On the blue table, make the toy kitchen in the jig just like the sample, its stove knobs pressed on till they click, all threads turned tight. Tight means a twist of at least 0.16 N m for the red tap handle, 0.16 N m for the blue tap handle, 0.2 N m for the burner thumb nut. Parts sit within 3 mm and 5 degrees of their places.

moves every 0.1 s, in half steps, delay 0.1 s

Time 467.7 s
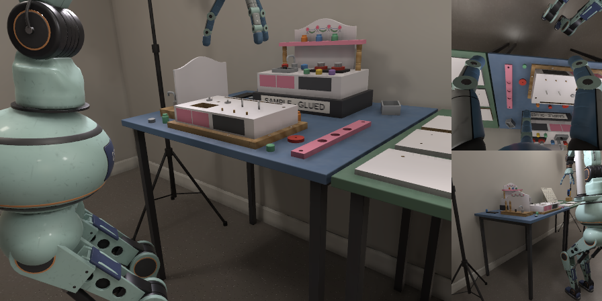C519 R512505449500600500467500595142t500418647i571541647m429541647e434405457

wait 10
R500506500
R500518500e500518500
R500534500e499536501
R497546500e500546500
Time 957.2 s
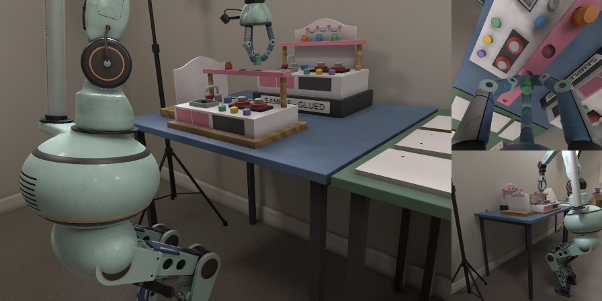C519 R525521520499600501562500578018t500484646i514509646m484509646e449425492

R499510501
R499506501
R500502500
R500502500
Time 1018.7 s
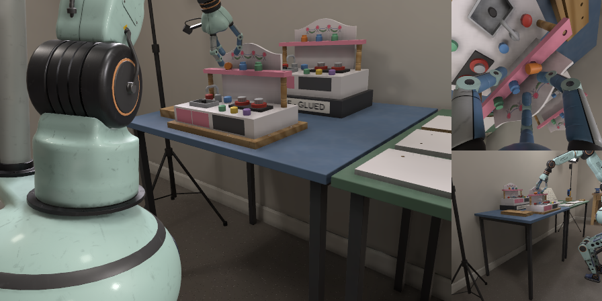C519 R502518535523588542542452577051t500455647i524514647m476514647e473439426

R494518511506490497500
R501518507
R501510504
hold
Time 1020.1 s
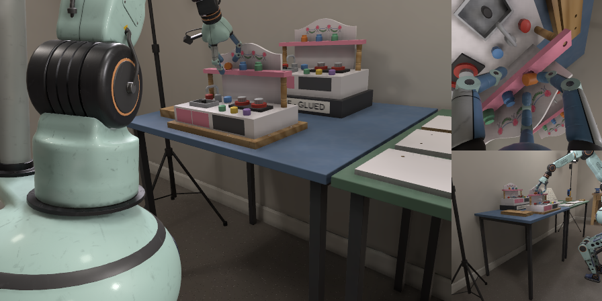C519 R502524538520585549533447578051t500455647i524514647m476514647e474439427

R503512503
R503510503
R501510504
R501508504
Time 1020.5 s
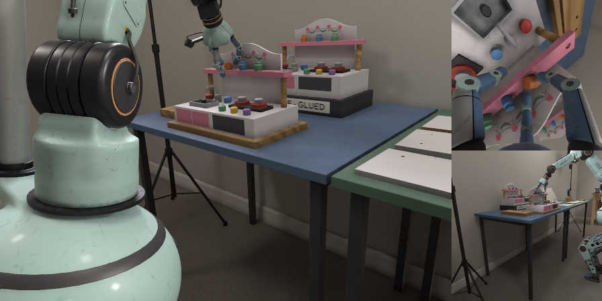C519 R502526539520585549531447579051t500455647i524514647m476514647e474440428

R501508501
R501506501
R501506501
R501506501
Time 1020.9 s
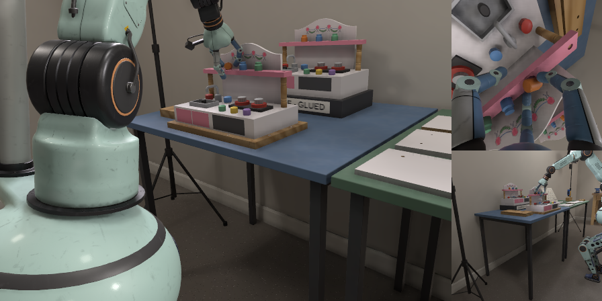C519 R502528539520585549532447579051t500455647i524514647m476514647e474441429

R501506501
hold
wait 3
Ri496497501m504498501
hold
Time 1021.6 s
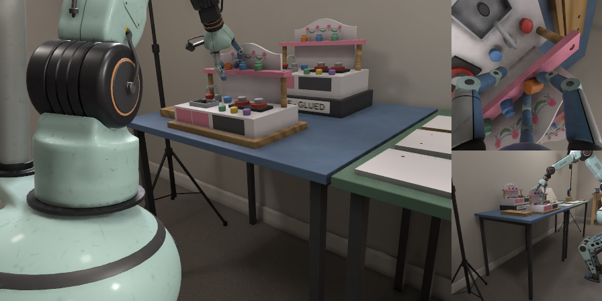C519 R502529539520585549532447579051t500455647i524514647m476514647e475441430

Ri495497500m504497501
Ri493496499m506496500
Ri493495498m506496499
Ri493495498m507496498
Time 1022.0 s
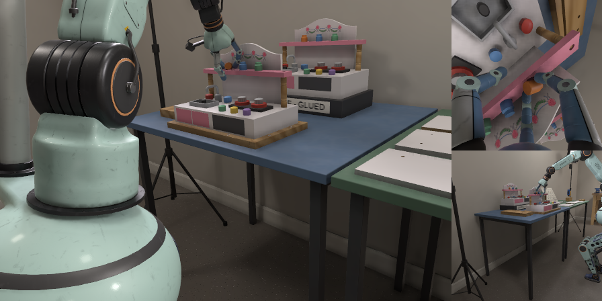C519 R502529539520585549532447579044t500455647i519511648m480512648e475441430

Ri492495497m507496498
Ri491496496
Ri490496496m507497498
Ri489497496
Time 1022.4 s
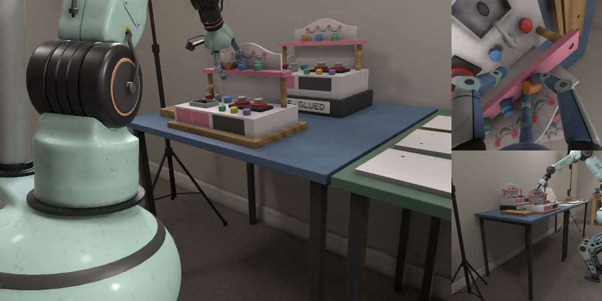C519 R502528539520585549531447578041t500455647i517508647m481510648e475441430

Ri489499496
Ri489500496
Ri488501495
R500500500
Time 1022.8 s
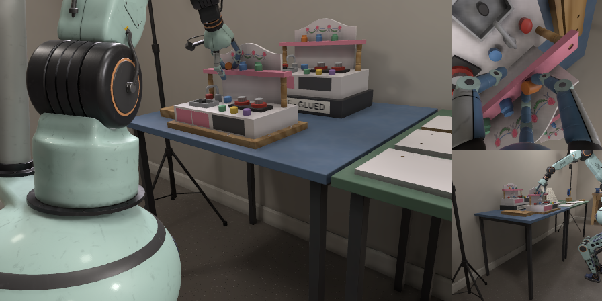C519 R502528540520585549531447578041t500455647i516508647m480510648e474441430

R500498500
R500496500
R500494500
R500490500
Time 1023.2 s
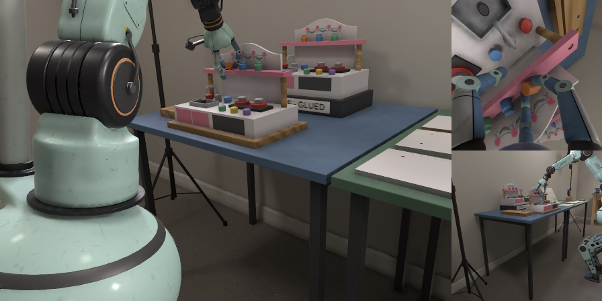C519 R502528539520585549531447579041t500455647i514510646m479508649e474441429

R499488499
R499486499
R497484497
R496480496
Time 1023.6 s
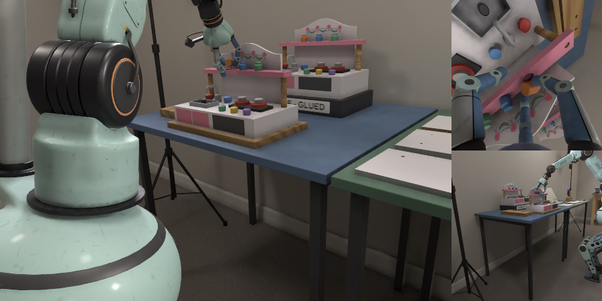C519 R502526539520585549532447579041t500455647i514510646m478508649e474440429

R493478493
R493478493
R492480494
R492484494
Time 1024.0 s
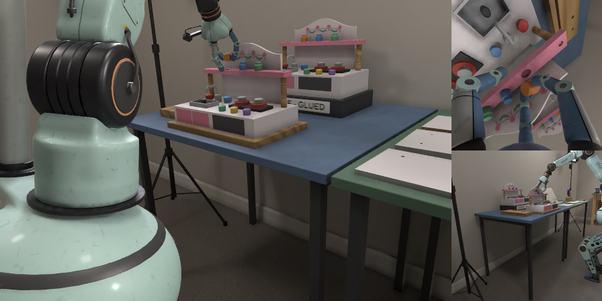C519 R501521538520585549532447579041t500455647i514510646m478508649e473439426

R495488494
R497494497
hold
hold
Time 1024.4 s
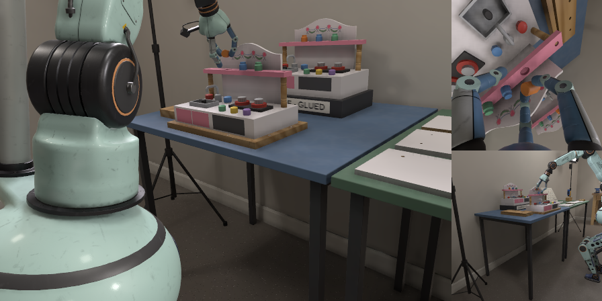C519 R500518537520585549531447579041t500455647i514510646m478508649e473437424

hold
R500494479498510507500
R501488453498524515500
R512486433498534521500
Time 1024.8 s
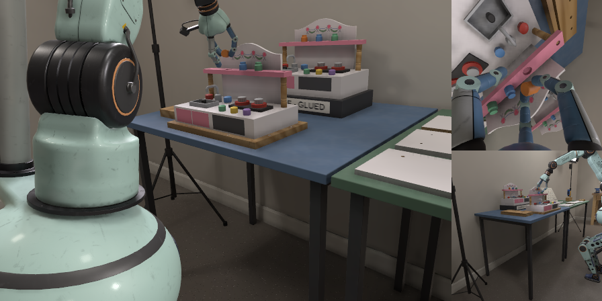C519 R500518534520586548538449577041t500455647i514510646m478508649e473437423

R522490420495544527500
R538498420493546528500
R549506420493546528500
R555508423493548525500
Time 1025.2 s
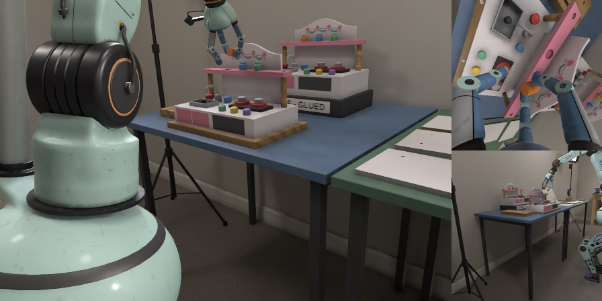C519 R506516517517590539569461561041t500455647i514510646m478508649e473431414

R554508426492548521500
R554510426491546519500
R554512429491546519500
R557518426491548519500
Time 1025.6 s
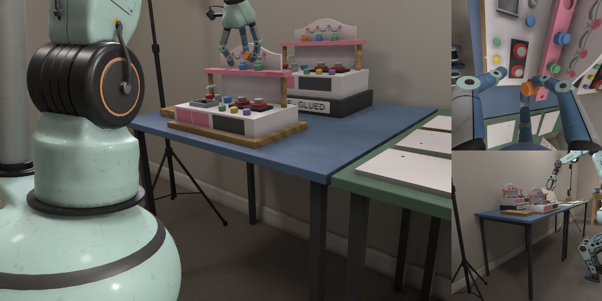C519 R518519500513595529592477533041t500455647i514510646m478508649e475429407

R556522430491546517500
R556530433491546514500
R555540436490544512500
R552546442491542511500
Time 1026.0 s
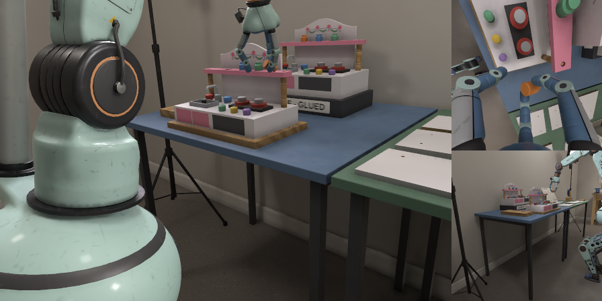C519 R529524484510598519600490500041t500455647i514510646m478508649e478429405

R552554444490542509500
R552558447491540508500
R552560450490538507500
R549560453490538507500
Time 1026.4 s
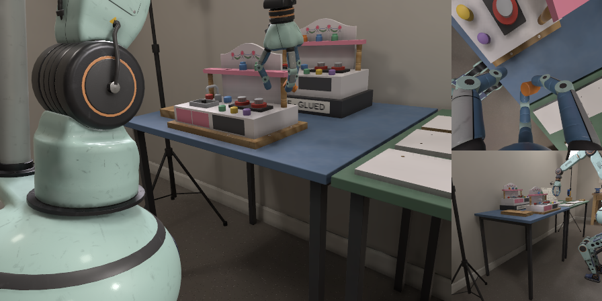C519 R541536472506599510595497470041t500455647i514510646m478508649e484432408

R546564455491538505500
R538574465491536502500
R528580474491532502500
R516582485493526501500
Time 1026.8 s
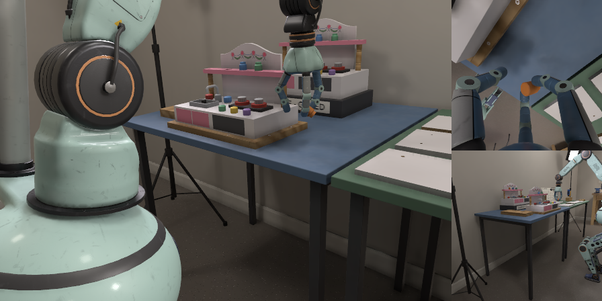C519 R550552463504600502583498445041t500455647i514510646m478508649e493438412

R507576493496518501500
R502560496497512500500
R501538499
R499520501
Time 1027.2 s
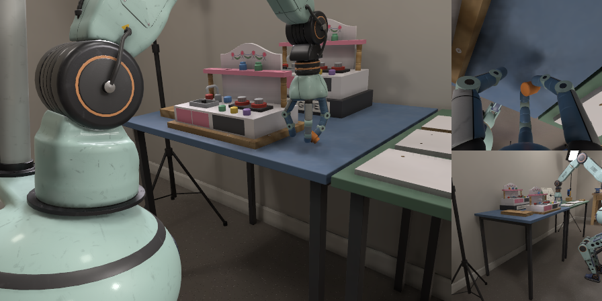C519 R552566461503600498576497435041t500455647i514510646m478508649e500446418

hold
R500500500
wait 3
R500500500
R500504500
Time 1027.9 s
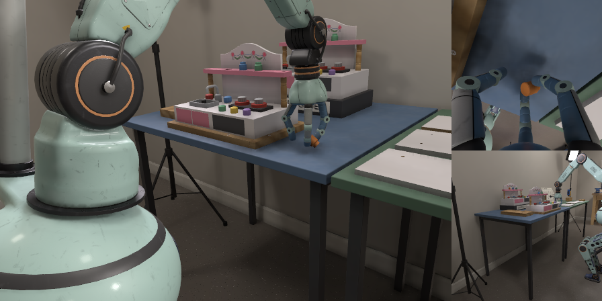C519 R551568461503600498576496435041t500455647i514510646m478508649e501447419

R500506500
R500506500
R500506500
R500506500
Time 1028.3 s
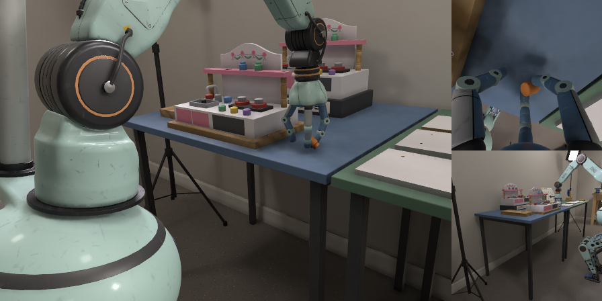C519 R551569461503600498576496435041t500455647i514510646m478508649e502447419

R500504500
R500504500
R500504500
R500504500
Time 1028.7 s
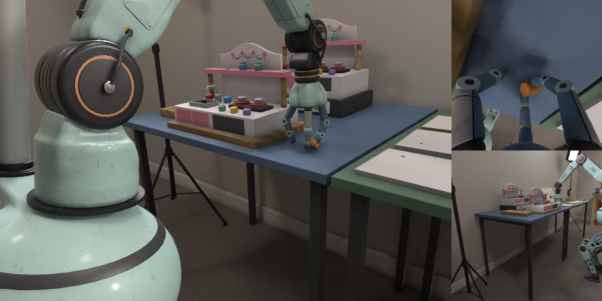C519 R551570461503600498576496435040t500455647i513510646m478507649e502448420

R500504500
R500504500
R500504500
R500504500
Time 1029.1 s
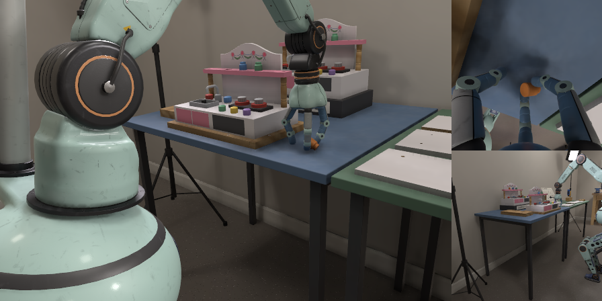C519 R551571461503600498576496435040t500455647i513510645m478507649e502448420

R500506500
hold
R500504500
R500500500
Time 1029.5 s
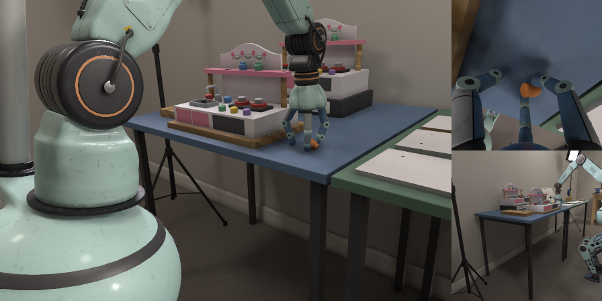C519 R551572461503600498576496435040t500455647i512510645m479507649e502448420

hold
hold
hold
hold
hold
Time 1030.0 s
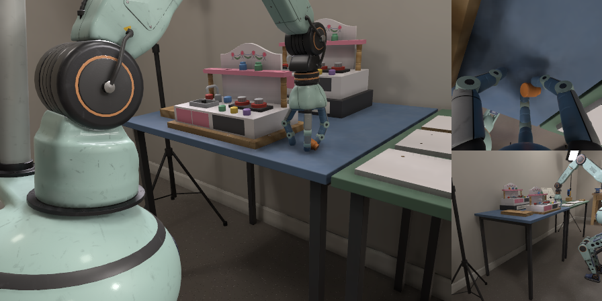C519 R551572461503600498576496435040t500455647i512510645m479507649e502448420

Ri504502500m495503500
Ri504502499m496502499
Ri504502499m496502499
Ri504502499m495503499
Ri506503501m496504500
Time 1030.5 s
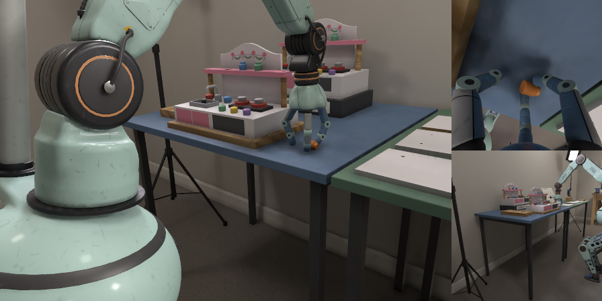C519 R551572461503600498576496435044t500455647i515512644m475509648e502448420

Ri508503502m498505500
hold
Ri504500501m500503499
hold
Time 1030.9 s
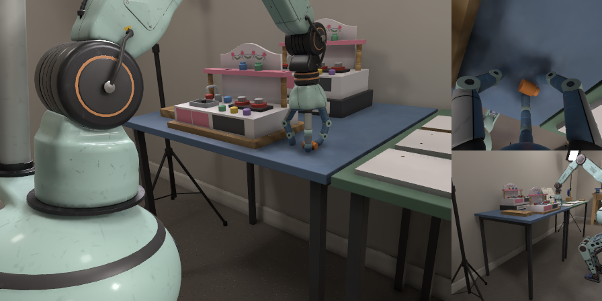C519 R551572461503600498576496435053t500455647i523515646m472514648e502448420

hold
hold
R500494497507502510500
R499488493515502519500
R500488492519504524500
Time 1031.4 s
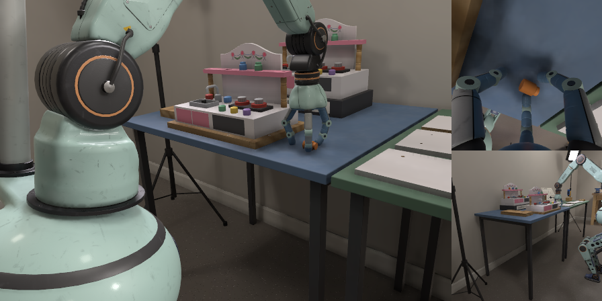C519 R551571461500600500575500434054t500455647i524514646m472515647e503448419

R499492493520504525500
R500496494523502525500
R503498494523500525500i500500501
R504498496523500525500
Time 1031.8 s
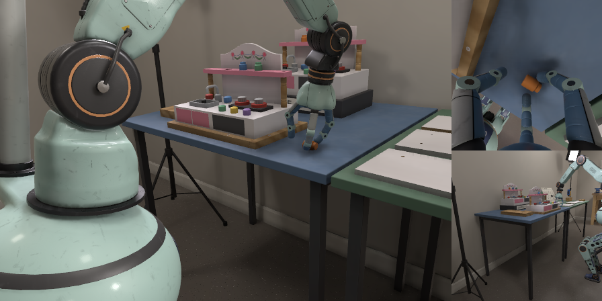C519 R551569460482597515572523434054t500455647i524514646m472516647e507449415

R504498496523500525500
R504500496522500524500
R504500496523500525500
R504500496523500525500
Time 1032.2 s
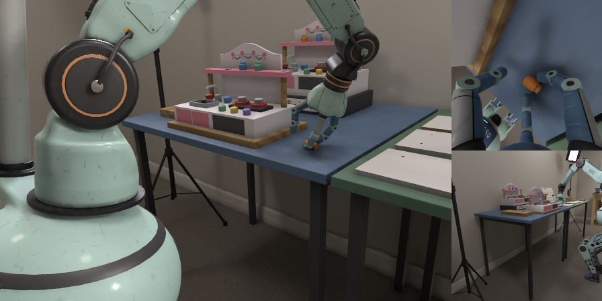C519 R551568459465589531565546440054t500455647i524514647m472516647e515454412

R504502496523500525500
R504502496523500525500
R504502496523500525500
R504502496523500525500
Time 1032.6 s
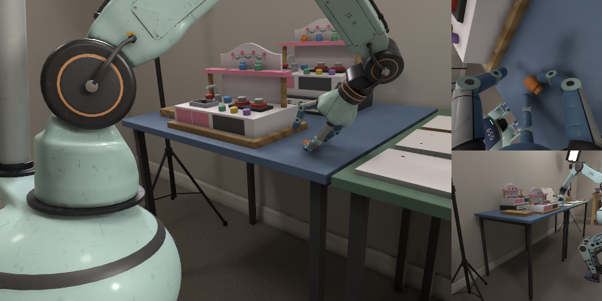C519 R551568459450574545555567450054t500455647i524514647m472516647e523462409

R504504496522500524500
R504504496520500522500
R503504497518500519500
R501502499511500512500
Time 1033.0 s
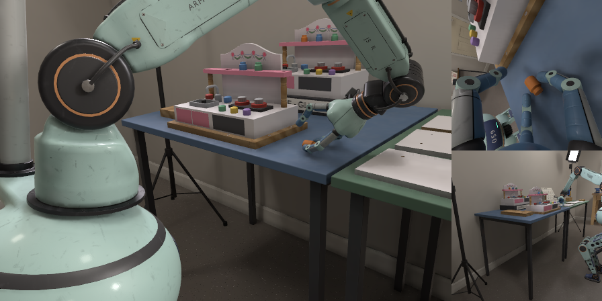C519 R552568458439556556541583463054t500455647i524514647m472516647e531472407

hold
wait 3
Rm503499500
hold
hold
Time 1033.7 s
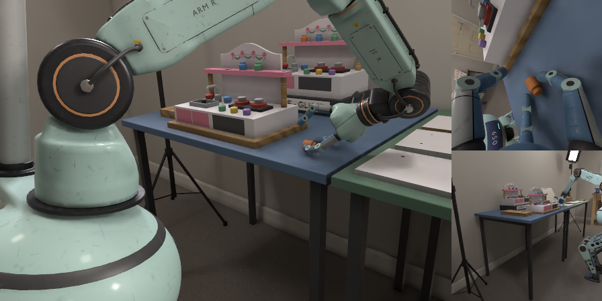C519 R552568458436550558537587467054t500455647i524514647m473515647e533475406

hold
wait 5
R500502500
R500504500
R500504500
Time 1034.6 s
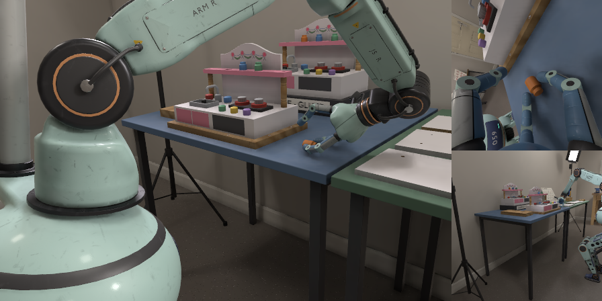C519 R552568458436550558537587467052t500455647i524514647m475515647e533475406

R500504500
R500506500
hold
R500504500
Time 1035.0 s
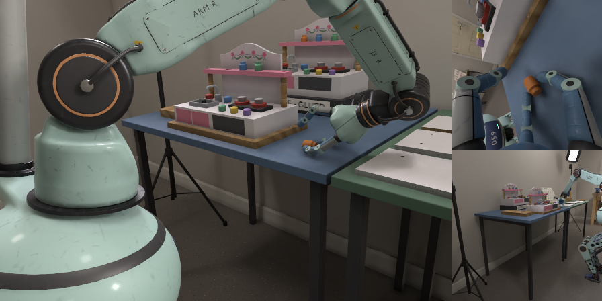C519 R552569458436550558537587467052t500455647i524514647m475515647e533476407

hold
R500502500
R500502500
hold
Rm501500500
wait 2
Ri496498501m504498501
Rm504498501
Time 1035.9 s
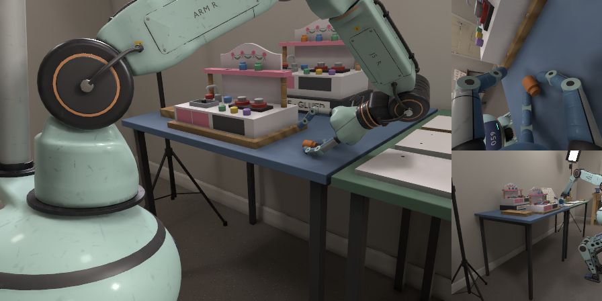C519 R552570458436550558537587466051t500455647i524514647m476514647e533476407

Ri496498501m504498501
Ri495497499m505497500
Ri494496499m506497500
Ri494496499m506496499
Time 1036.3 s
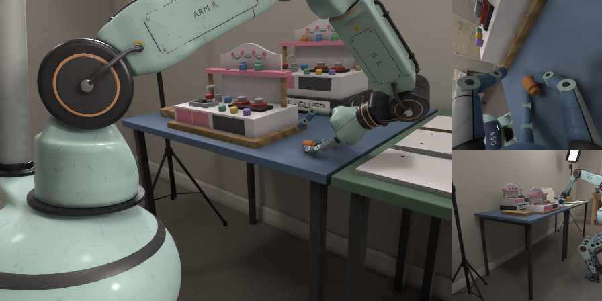C519 R552570458436550558537587467045t500455647i520512648m480512648e533476407

Ri494497499m507496499
Ri493497498m508496497
Ri491498497m510497496
Ri489499497m511499496
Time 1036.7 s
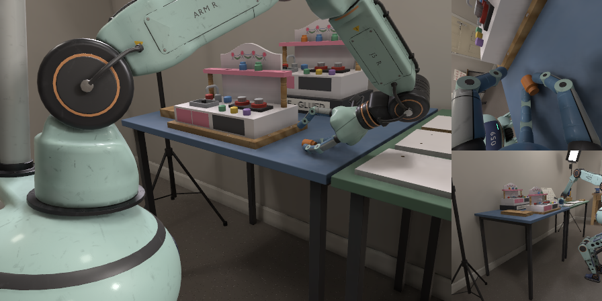C519 R552570458436550558537587467040t500455647i518508648m482508648e533476407

Ri488500496m512500496
Ri487501496m513501496
hold
R500496500
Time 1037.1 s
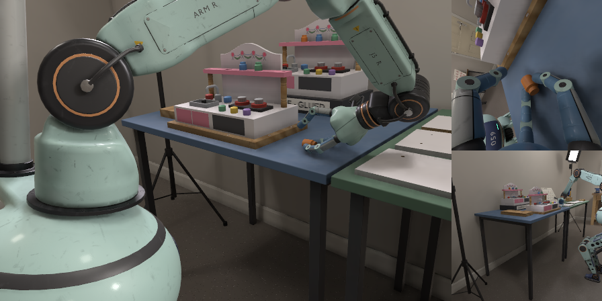C519 R552570458436550558537587467040t500455647i518509648m483509648e533476407

R500490500
R500482500
R499472501500500497500
R496452504499498487500
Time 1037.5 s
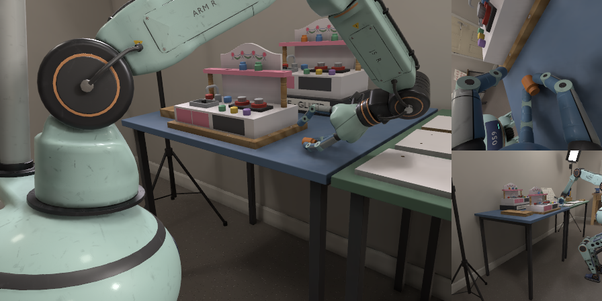C519 R552568458436550558537587466040t500455647i517510648m483510648e533475406

R490434507500498476500
R485424508502496466500
R483426511500494462500
R482432513500492462500
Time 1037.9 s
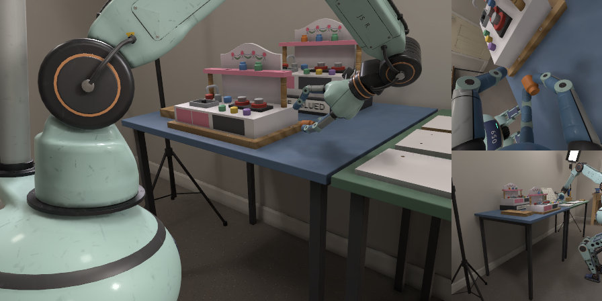C519 R551555460444560557552579468040t500455647i517510648m483510648e523459406

R479436519500490462500
R476444522502490463500
R470448527502488463500
R467454530502484463500
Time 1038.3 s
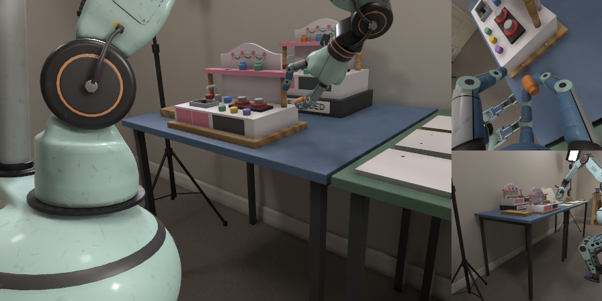C519 R546541463460574555574561472040t500455647i517510648m483510648e506443404

R466460531500484465500
R465464532500484465500
R462464535500482465500
R461464538499480466500
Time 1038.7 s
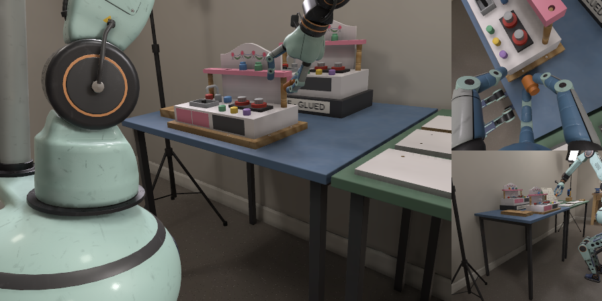C519 R540533470476582551591538483040t500455647i517510648m483510648e491433402

R460466539497480464500
R458468541497480464500
R458472541497480467500
R458474546496478469500
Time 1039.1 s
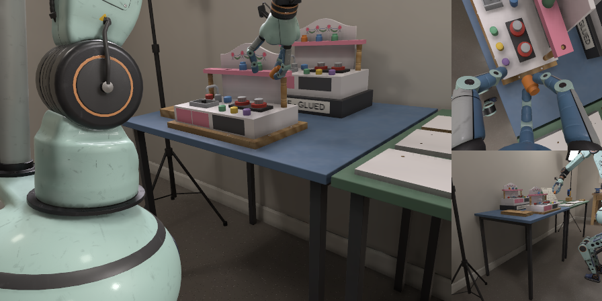C519 R531526479491588547599512497040t500455647i517510648m483510648e479428399

R457476550493478469500
R454480556493478469500
R450484561494476470500
R447488567494474470500
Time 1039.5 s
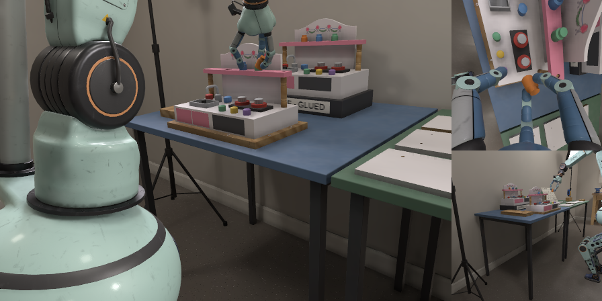C519 R522520490505590543598488514040t500455647i517510648m483510648e474426398

R449492571493476471500
R447494573491476473500
R449494571491474473500
R449492571490474474500
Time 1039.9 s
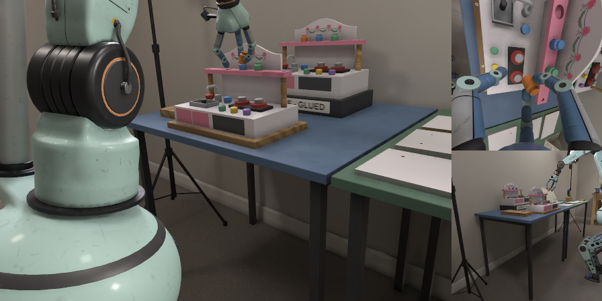C519 R511518505518590539589468533040t500455647i517510648m483510648e473428405

R447494573490476474500
R453498576490478474500
R464500576490480477500
R481504571492486483500
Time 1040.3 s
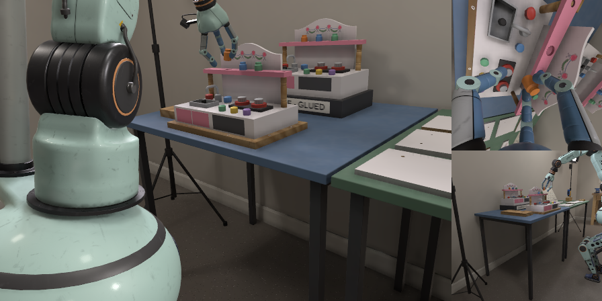C519 R500517521529589536573456552040t500455647i517510648m483510648e471433417

R495510566495490488500
R506514554497494494500
R509514543499496496500
R510514532
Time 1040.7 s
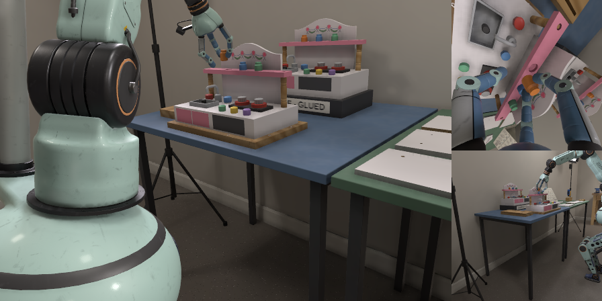C519 R498519535534588534564452560040t500455647i517510648m483510648e470441430

R510512523
R509512516501500499500
R509514510
R505510506
